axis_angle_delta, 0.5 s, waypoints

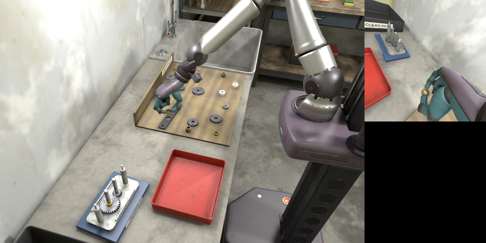R 553 43 1004, -7 16 -98, 91 41 0, 7, tips 18 31 106, 18 61 108, 7 45 63, -10 43 56, -22 41 51. Base. Camera 357 810 1697, 13 -72 -68, -98 -20 1

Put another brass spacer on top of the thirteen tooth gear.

position: 7.1 19.0 2.5; rotation: -0.05 0.14 0.99 0.5; gripper: 0.0; thumb: 0.0 0.3 -0.2; index: 0.1 -0.6 -0.3; middle: 0.0 0.0 0.0; ring: 0.0 0.0 0.0; little: 0.0 0.0 0.0
base: 0.0 0.0 0.0
